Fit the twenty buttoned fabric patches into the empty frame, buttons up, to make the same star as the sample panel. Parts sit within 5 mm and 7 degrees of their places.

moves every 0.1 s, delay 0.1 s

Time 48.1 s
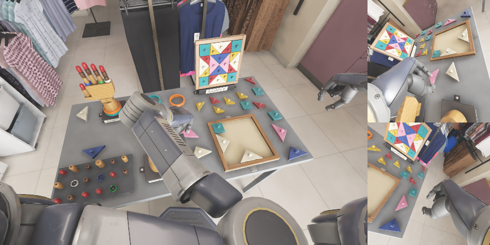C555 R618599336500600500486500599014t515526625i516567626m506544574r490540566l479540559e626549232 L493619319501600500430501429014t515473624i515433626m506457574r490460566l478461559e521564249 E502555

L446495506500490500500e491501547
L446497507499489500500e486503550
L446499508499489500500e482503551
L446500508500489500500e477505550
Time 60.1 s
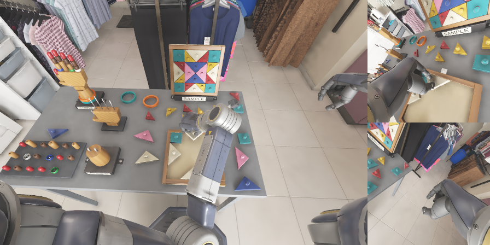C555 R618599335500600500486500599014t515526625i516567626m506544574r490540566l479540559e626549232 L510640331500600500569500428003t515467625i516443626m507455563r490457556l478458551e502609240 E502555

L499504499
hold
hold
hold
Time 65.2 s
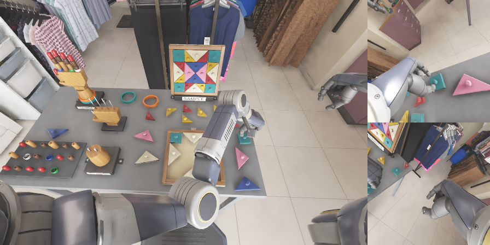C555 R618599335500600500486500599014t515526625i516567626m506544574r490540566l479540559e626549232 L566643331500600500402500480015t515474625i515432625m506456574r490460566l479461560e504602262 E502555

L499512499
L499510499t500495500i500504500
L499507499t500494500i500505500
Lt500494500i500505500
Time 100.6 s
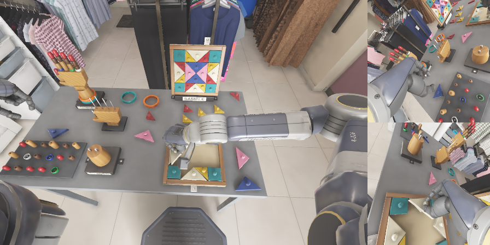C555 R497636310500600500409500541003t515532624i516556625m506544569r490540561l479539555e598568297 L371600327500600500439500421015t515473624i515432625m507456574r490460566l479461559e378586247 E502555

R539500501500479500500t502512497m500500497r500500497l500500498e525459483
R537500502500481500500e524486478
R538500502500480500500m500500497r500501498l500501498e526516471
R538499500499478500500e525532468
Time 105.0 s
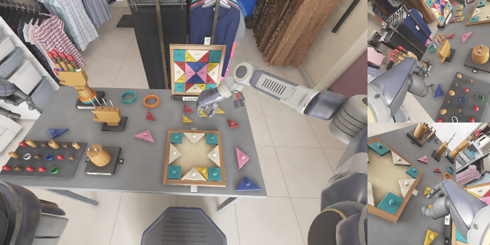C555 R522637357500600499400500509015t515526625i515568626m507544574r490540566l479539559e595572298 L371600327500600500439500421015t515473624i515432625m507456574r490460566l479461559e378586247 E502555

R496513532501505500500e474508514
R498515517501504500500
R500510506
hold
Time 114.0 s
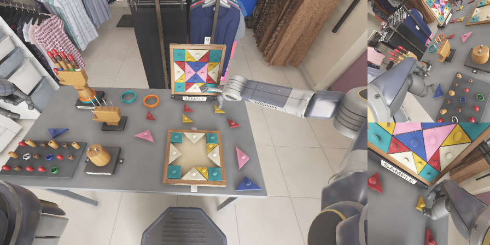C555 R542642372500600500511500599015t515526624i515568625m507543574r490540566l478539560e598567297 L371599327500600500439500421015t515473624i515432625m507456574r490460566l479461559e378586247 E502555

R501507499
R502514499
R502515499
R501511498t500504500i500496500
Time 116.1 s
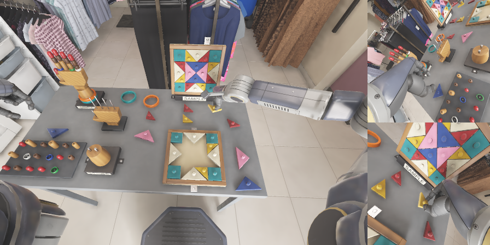C555 R533635359500600501478499597002t515535625i516559626m507544569r490540561l479539555e604561292 L371599327500600500439500421015t515473624i515432625m507456574r490460566l479461559e378586247 E502555

R471500456499473500500t500509497i501491497m500500497r500501498l500501498e505493496
R471500456500472500500t501510497i502490497m500500497r500501498e502490499
R471500456500472501500t501507498i501493498m500501498r499501498l500501498e499491502
R471500456499472501500t501508498i501492498e495491505 Le500500501
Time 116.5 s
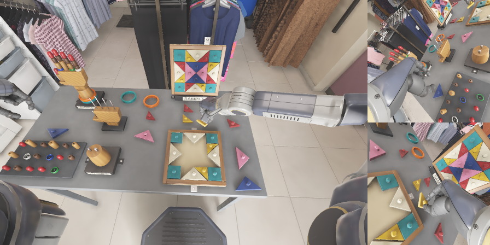C555 R520635340500600501439500579001t515535625i516558626m507544565r490541559l479540553e605558291 L371600327500600499439500421015t515473624i515432625m507456574r490460566l479461559e378586247 E502555

R471500456499472500500t501507498i501493498l500501500e489490509
R471500456500473500500t501508498i501492497e487490511
R470499456500473500500t501507498i501493498m500499501e485491513
R471500457500473500500r500500501e481493515
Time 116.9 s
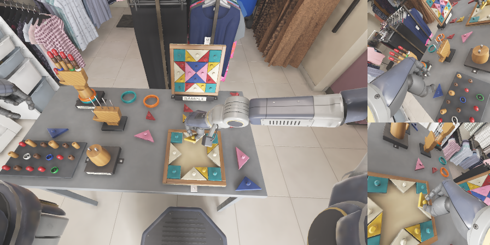C555 R506635320500600500412500547002t515535625i516558626m507545565r490542558l478541553e600554296 L371599327500600499439500421015t515473624i515432625m507456574r490460566l479461559e378586247 E502555

R474504460500474501500t501506498i501494498m500499502l501499501e479497515
R478509466499477501500
R487514479499486500500t500507498i501493498
R496516492500495500500t500506498i501494498
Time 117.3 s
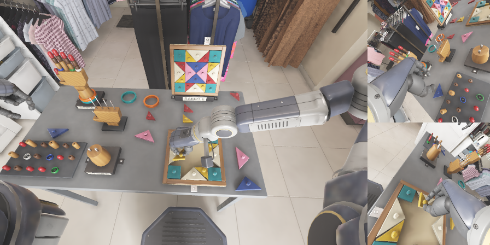C555 R495638305500600500401500513002t515535625i516558626m507544567r490542559l479540553e592555302 L372600327500600500439500421015t515473624i515432625m507456574r490460566l479461559e378586247 E502555

R501511498
hold
R501500499500500500500
hold
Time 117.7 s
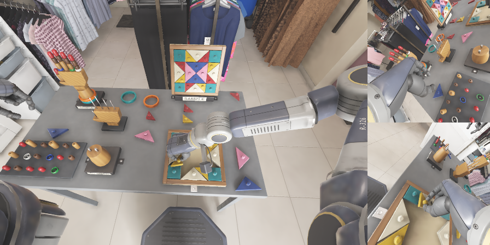C555 R495642304500600500401500511002t515534624i516558626m507544567r490542559l479540554e591557302 L372600327500600500439500421015t515473624i515432625m507456574r490460566l479461559e378586247 E502555

hold
R501499501500505500500
R501500502500510500500
R501500502500512500500
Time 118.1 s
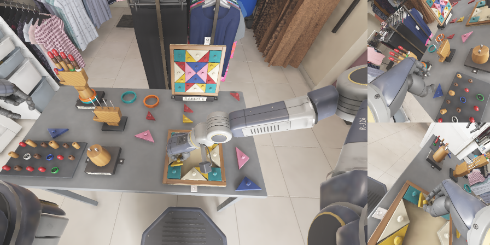C555 R495642305500600500401500516002t515534624i516558626m507544567r490542559l479540554e592559302 L372600327500600499439500421015t515473624i515432625m507456574r490460566l479461559e378586247 E502555

R500499502500511500500
R500499501501507501500
R501500500
R501500500500500500500
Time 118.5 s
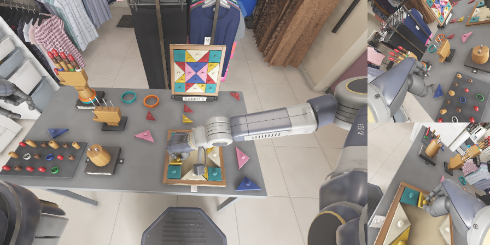C555 R495642305500600500404500529002t515534624i516558626m507544567r490542559l479540554e594564300 L372600327500600500439500421015t515473624i515432625m507456574r490460566l479461559e378586247 E502555

hold
hold
R501500498500501500500
R502500498500503500500
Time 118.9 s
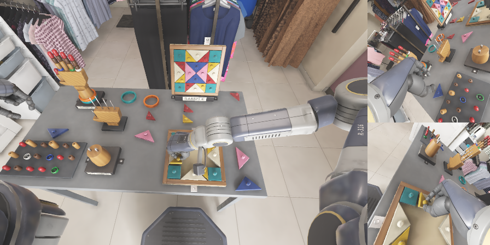C555 R495642306500600500404500529002t515534624i516558626m507544567r490542559l479540554e594564300 L372600327500600499439500421015t515473624i515432625m507456574r490460566l479461559e378586247 E502555

R501504498
R501507499
R500508499e497505501
R498506498e496504502
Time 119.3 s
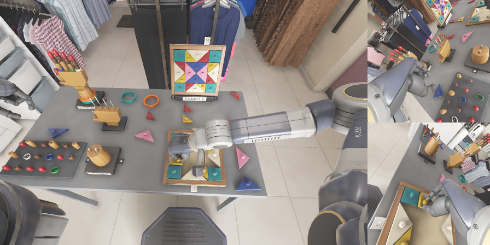C555 R495645305500600500405500531002t515534624i516558626m507544567r490542559l479540554e594567300 L372600327500600500439500421015t515473624i515432625m507456574r490460566l479461559e378586247 E502555

R497503497500501500500e498506501
R498501497t501505499i501495499e498504501
R499501498t500502500i500499500
Rt500499500i500501500
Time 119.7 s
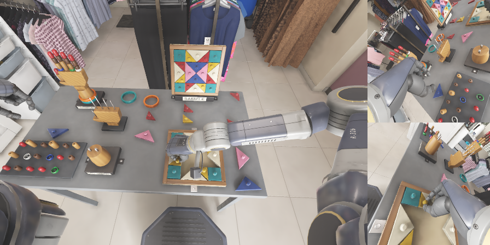C555 R494646305500600500405500532002t515534624i516558626m507544567r490542559l479540554e593568300 L372600327500600499439500421015t515473624i515432625m507456574r490460566l479461559e378586247 E502555

Rt500498500i500503500
Rt500497500i499504500
Rt500496500i499505500
Rt500494500i499508500m500500502r500499503l500500502
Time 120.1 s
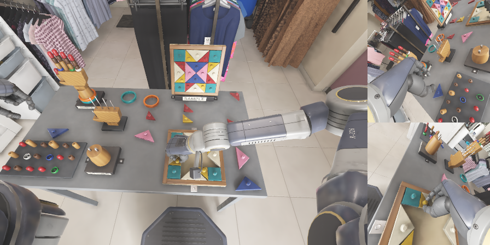C555 R494646305500600500405500532006t515531625i516559625m507544567r490542559l479540554e593569300 L372599327500600500439500421015t515473624i515432625m507456574r490460566l479461559e378586248 E502555

Rt500497500i499509500m500500505r500498503l500500503
Ri499509500m500500505r500498504l500500503
R501499499t500499500i499509501m499500505r500499503l500500503
R501491499i499507501m499500502
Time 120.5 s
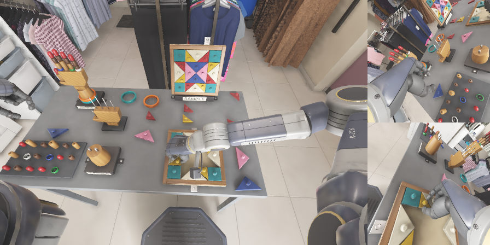C555 R494646305500600500405500532013t515527625i515567625m507544572r490540563l478540557e593568300 L372599327500600500439500421015t515473624i515432625m507456574r490460566l479461559e378586248 E502555

R501483501500501500500m500500502r500500502
R502479511500504500500i500498500m500500501
R505479523500508500500i500496500r500501502l501499501
R507486536500511500500i500495500e502485500
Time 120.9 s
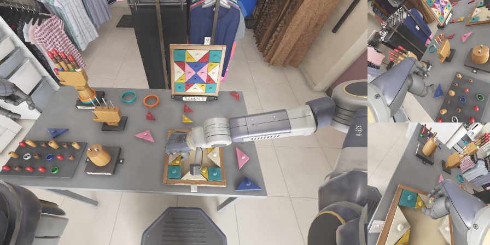C555 R494639308500600500407500536016t515527625i515571626m506544574r490539565l478540558e594562300 L372599327500600500439500421015t515473624i515432625m507456574r490460566l479461559e378586248 E502555

R508493545501513500500i500497500e500490501
R508497549501513500500l500500501e497498502
R509499549500513500500e495500503
R509500549500514500500e494500504
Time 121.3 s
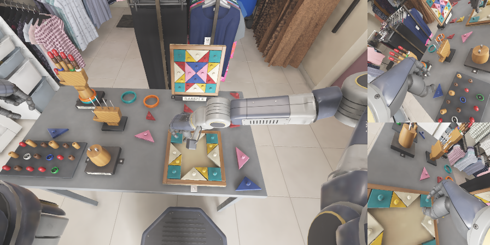C555 R498636329500600500415500553015t515526625i515568626m506544574r490540566l479539559e593560301 L372599327500600499439500421015t515473624i515432625m507456574r490460566l479461559e378586247 E502555

R509501548501514500500e492501505
R509504546501513500500e489506506
R508508543501512501500e488510506
R506513530501509501500e489511505
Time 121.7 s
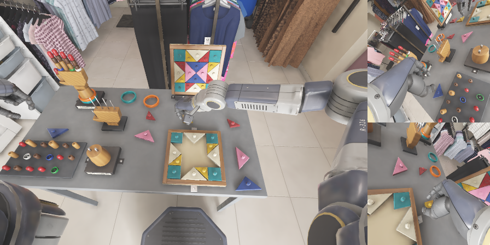C555 R501638350500600500428500569015t515526625i515568626m506544574r490540566l478539560e589562303 L372600327500600500439500421015t515473624i515432625m507456574r490460566l479461559e379586247 E502555

R504514515500506500500
R502509504
R501502500501501500500
hold
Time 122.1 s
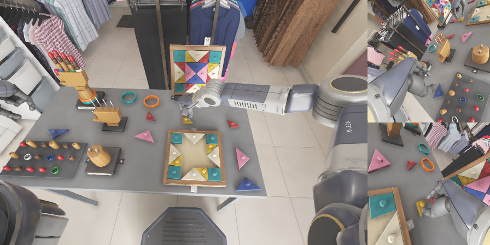C555 R502643356500600499433500575015t515526625i515568626m506544574r490540566l478539560e587565304 L372600327500600499439500421015t515473624i515432625m507456574r490460566l479461559e379586247 E502555

hold
R501506499
R500512499
R500513498
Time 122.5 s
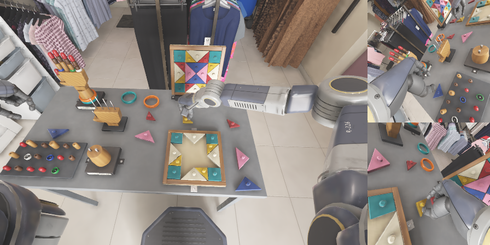C555 R502645357500600500434500575015t515526625i515568626m506544574r490540566l478539560e586567304 L372600327500600500439500421015t515473624i515432625m507456574r490460566l479461559e379586247 E502555

R501510498t501505500i501494500
R501507499t501506500i501493500
Rt500506500i500493500
Rt500506500i500493500
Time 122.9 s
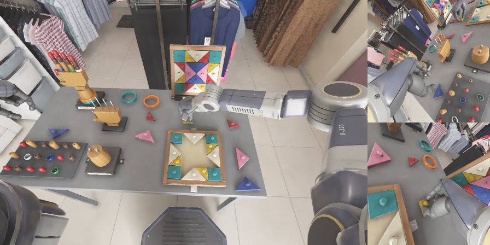C555 R502649357500600500434500575008t515530625i516563626m506544574r490540566l478539560e586569304 L372600327500600500439500421015t515473624i515432625m507456574r490460566l479461559e379586247 E502555

Rt500501499i501492499
Rt500500499i501492499
Ri501492499
Rt500502500i500496500
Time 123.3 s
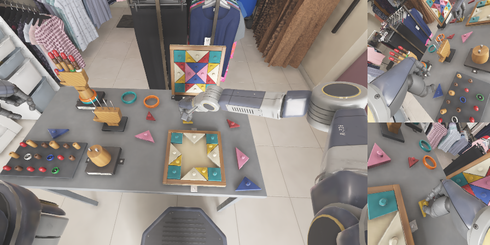C555 R502649357500600500434499575005t515530625i516557626m506544574r490540566l478539560e586569304 L372600327500600500439500421015t515473624i515432625m507456574r490460566l479461559e379586247 E502555

Rt501508498i501495498m500500499r500500499l500500499
R502500498t501513497i501492496m500500497r500500497l500500497
R502494498t501515496i502489495l501500497
R502485498t501513496m500500497r500500497e502488501
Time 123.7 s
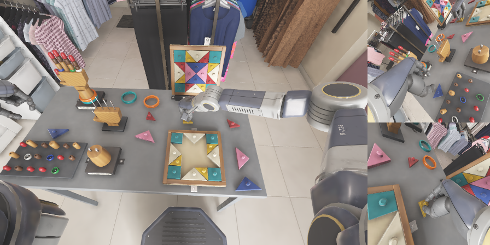C555 R502648356500600500434500575003t515532624i516556626m506544572r490540565l478540558e586569304 L372600327500600500439500421015t515473624i515432625m507456574r490460566l479461559e379586247 E502555

R501475494i502487496m500500497r500500497l501501498e503482501
R501472488500501500500m500500497l501500498
R500478475m500500497r500500497l500500498
R501487462500501500500i502487495m500500497r500500497l500500498
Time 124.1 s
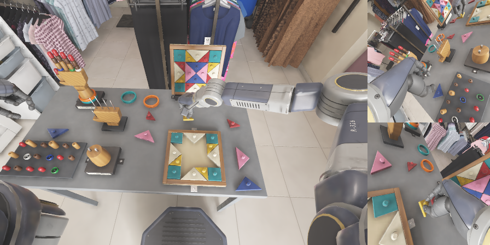C555 R502638353500600500434500575003t515532624i516556626m506544569r490540561l479540555e590561303 L372600327500600500439500421015t515473624i515432625m507456574r490460566l479461559e379586247 E502555

R502494455500502500500e511499493
R501499454m500500497r500501497l500501498e509502494
R501505459499501500500
R501509468499501500500i502488496m500500497r500501498l500501498
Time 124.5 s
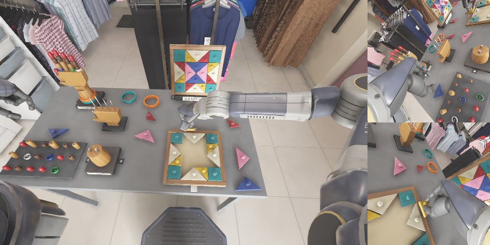C555 R502636334500600500436499577003t515532624i516555626m506544566r490541558l478541553e595563300 L372600327500600500439500421015t515473624i515432625m507456574r490460566l479461559e378586247 E502555

R501513482
R501515493
R500510498m500501499r500501499l500501499
hold
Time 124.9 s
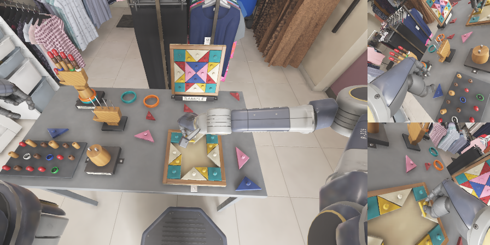C555 R503641327500600500437500577003t515532624i516556626m506544563r490541557l478541551e595568299 L372599327500600499439500421015t515473624i515432625m507456574r490460566l479461559e378586247 E502555

hold
hold
R501500500500503500500
R500501501501505500500
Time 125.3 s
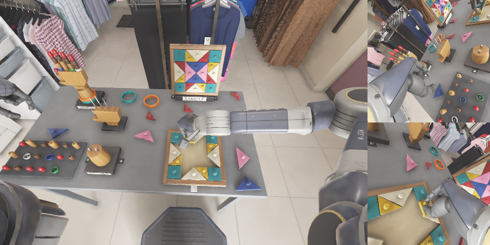C555 R502642327500600500438500578004t515532624i516556626m506545563r490542556l478542551e595569299 L372599327500600500439500421015t515473624i515432625m507456574r490460566l479461559e378586247 E502555

R499504500e496504502
R500507499500501500500
R501508501
R501506502
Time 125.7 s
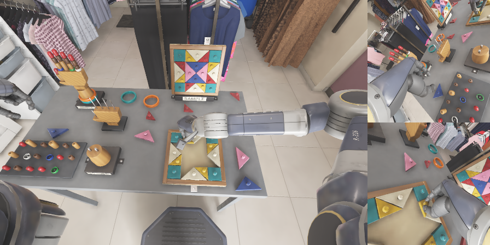C555 R502645328500600500440500580004t515532624i516556626m506545563r490542556l478542551e594571299 L372599327500600500439500421015t515473624i515432625m507456574r490460566l479461559e378586247 E502555

R500503502
R500501502500499500500t502509498i502491497r500501500
Rt500503499i500497499
R501500500t500499500i500501500r500499500
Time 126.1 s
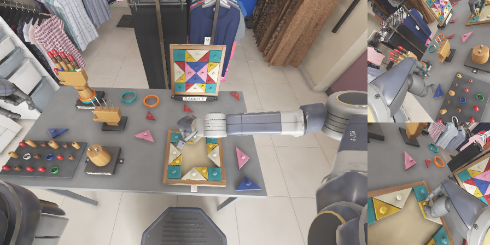C555 R502646329500600500439500580004t515531624i516556626m506545563r490543556l478542551e593571299 L372599327500600500439500421015t515473624i515432625m507456574r490460566l479461559e378586247 E502555

Rt500498500i500502500r500499500
Rt500497500i500504500
R501500499t500496500i499505500
Rt500495500i498510499m500498503r500500503l500498503
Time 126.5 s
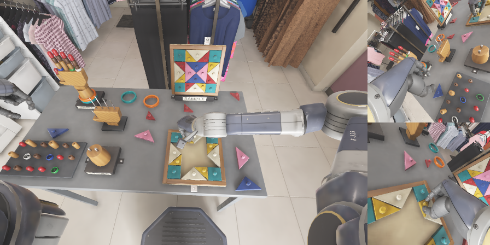C555 R502646329500600500439500580009t515528624i516559626m506545563r490542556l478542551e593571299 L372599327500600500439500421015t515473624i515432625m507456574r490460566l479461559e378586247 E502555

Rt500498500m500499503r500499503l501497505
Rt500501500m500499508r500499507l500499503
R500498499t500501500i500503500m500500505l501499505
R500490499
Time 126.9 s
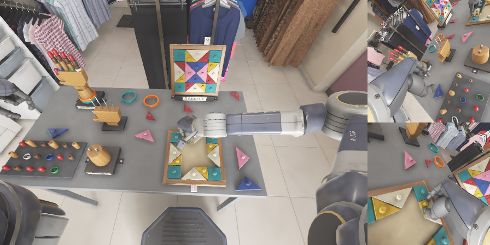C555 R502646329500600500440500580014t515527624i515568625m506543569r491540562l478540555e593571299 L372599327500600500439500421015t515473624i515432625m507456574r490460566l479461559e378586247 E502555

R501482501i500499500m500500502r500500502l501499504
R502479513500503500500i500499500m500500502r500500502l500500502
R502480527500505500500m500500502e495481506
R502487539500505500500m500500502e489486508
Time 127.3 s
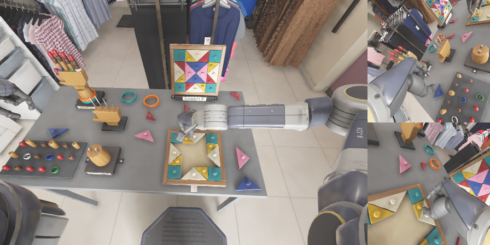C555 R502638335500600500443500582014t515526624i515568625m507543571r491540565l479539559e593565301 L371599327500600500439500421015t515473624i515432625m507456574r490460566l479461559e378586248 E502555

R502494548500506500500m500500502r500500501e488493508
R503498551501506500500m500500502e484498509
R503499551501506500500e483499509
R503504550501506501500e479504510
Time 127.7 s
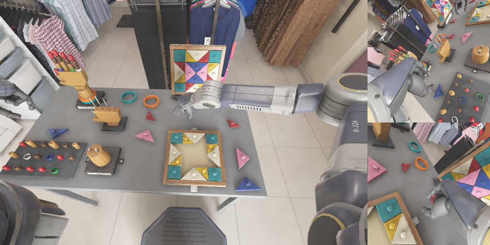C555 R503636357500600500450501587014t515526624i515568625m507543573r491540566l479539559e586563304 L372600327500600499439500421015t515473624i515432625m507456574r490460566l479461559e378586247 E502555

R503508546501506501500
R503512532500505500500
R502515516500503500500
R501510505501502500500
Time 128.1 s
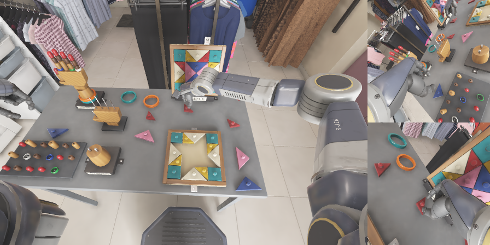C555 R504641372500600499456501590014t515526624i515568625m507543574r491540566l479539559e579567307 L372599327500600499439500421015t515473624i515432625m507456574r490460566l479461559e379586247 E502555

hold
R501499499
hold
R501501499
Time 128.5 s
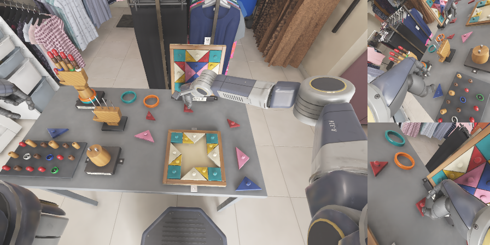C555 R504642373500600500457500590014t515526624i515568625m507543574r491540566l479539559e578568307 L372599327500600500439500421015t515473624i515432625m507456574r490460566l479461559e378586247 E502555

R501506499
R501511499
R501512499
R501511499t500504500i500496500e495505501
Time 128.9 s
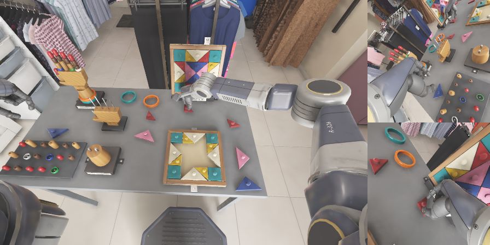C555 R504646373500600500457500590014t515526624i515568625m507543574r491540566l479539559e578570307 L372599327500600499439500421015t515473624i515432625m507456574r490460566l479461559e378586247 E502555

R500507499t500505500
Rt500505500i500495500
R501501498t500505500i500495500
Rt501499500i501495500
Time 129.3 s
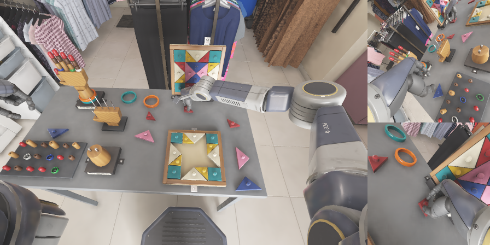C555 R504648373500600500457500590008t515531625i515564626m507543574r491540566l479539559e577571307 L372600327500600500439500421015t515473624i515432625m507456574r490460566l479461559e379586247 E502555

Ri501494500
Ri501494500
Ri501495500
Ri501494500
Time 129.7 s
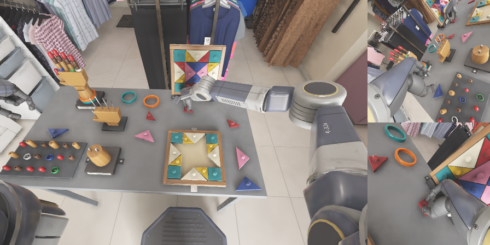C555 R504648373500600500457500590007t515529625i516557626m507543574r491540566l479539559e577571307 L372600327500600500439500421015t515473624i515432625m507456574r490460566l479461559e379586247 E502555

R501500498i501494500
R501493498t500502500i500497500
R501482498t500507499i500495498r500500499
R501470496500499500500t500512497i501491496m500500497r500500497l500500497
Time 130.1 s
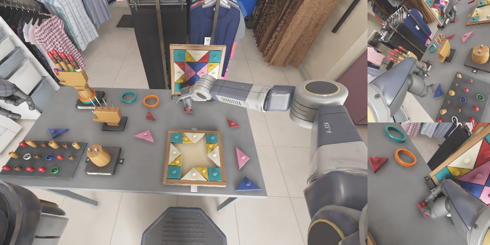C555 R504645373500600500457500590005t515528625i516553626m507543574r491540566l479539559e578569307 L372600327500600499439500421015t515473624i515432625m507456574r490460566l479461559e378586247 E502555

R500464492500497500500t501515496i502491496l501500497e509479499
R498473477500493500500i502493496m500500497r499500497e513482497
R498487462500489500500t502514496i501493496m500500497r499500497l501501498e517489494
R503496455500484500500t502514496m500500497l500500498e524495489
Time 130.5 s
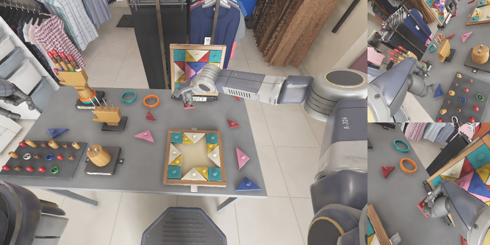C555 R503633364500600500448500586004t514530624i517554626m507543570r490540562l479540556e585561305 L372599327501600499439500420015t515473624i515432625m507456574r490460566l479461559e378586247 E502555

R510498454500478500500t502512497i501490496m500500497r500500497l500500498e528498485
R514500457499475501500t502511497i502489496m500500497r500501497l500500498e529498483
R516501462499474500500
R518500464499473500500m500500497r500501497l500501498
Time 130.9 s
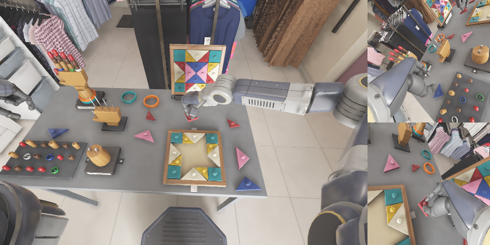C555 R508633345501600500422500562003t515531624i516555626m507543566r490541559l479540554e597560298 L372599327500600499439500420015t515473624i515432625m507456574r490460566l479461559e378586248 E502555

R518499463500474500500
R519500459500478501500e524508477
R519499455499485501500m500501498r500501499l500501499e524503475
R519500455499499500500e523491475
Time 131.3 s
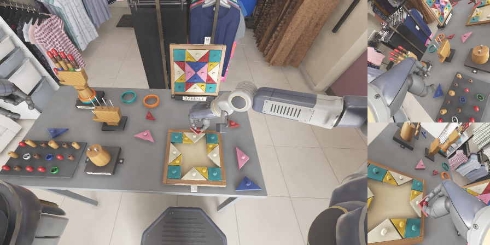C555 R516633327500600500406500534003t515531624i516555626m507544564r490541557l478541552e609563287 L371600327500600500439500421015t515473624i515432625m507456574r490460566l479461559e378586247 E502555

R518501456500512499500e520487475
R515501462500521500500
R511502469499525500500
R509503475499526500500
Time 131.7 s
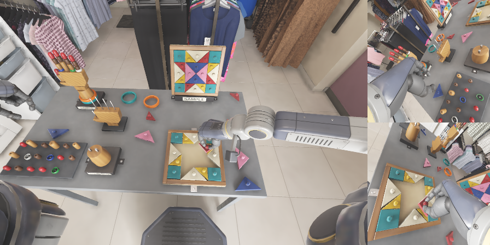C555 R522635311500600500418500558004t515531624i516555626m507544563r490542557l478542551e617564276 L371600327500600500439500421015t515473624i515432625m507456574r490460566l479461559e378586248 E502555

R508504479500527500500
R507508483500527500500
R506512487500525500500e493543487
R503514493501517500500e492530493
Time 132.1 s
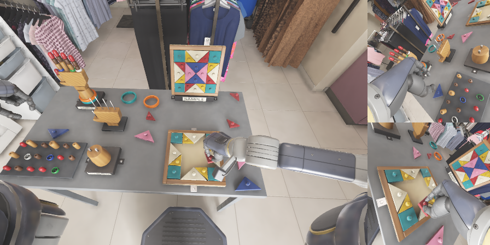C555 R525638303499600499447500585004t515531624i516555626m507544563r490542557l478542551e617583267 L371600327500600500439500421015t515473624i515432625m507456574r490460566l479461559e378586248 E502555

R501515498501507499500
R501510500
hold
hold
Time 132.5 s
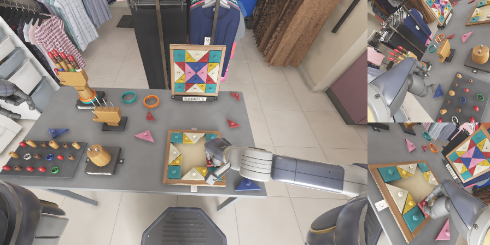C555 R525642303500600500453500588004t515531624i516555626m507544563r490542557l478542551e616588266 L371600327500600499439500421015t515473624i515432625m507456574r490460566l479461559e378586248 E502555

hold
R501500500500506500500
R501501502500510500500
R500502501500507500500
R500502500
